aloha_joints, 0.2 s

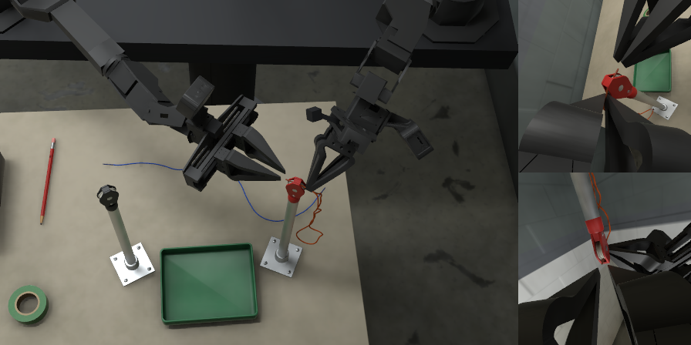R joints 42 52 41 -51 -19 52, 593 85 309, 54 83 14, -84 54 0, 11. L joints 30 25 62 7 40 103, 610 139 303, 66 -46 -60, -66 2 -75, 2. Camera 1031 22 1178, -45 4 -89, 1 100 4
[0.518, 0.431, 1.085, 0.114, 0.698, 1.799, 0.02, 0.739, 0.909, 0.723, -0.895, -0.327, 0.909, 0.16]

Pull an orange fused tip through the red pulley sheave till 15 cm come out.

[0.518, 0.431, 1.085, 0.114, 0.698, 1.799, 0.02, 0.739, 0.909, 0.720, -0.899, -0.325, 0.914, 0.16]
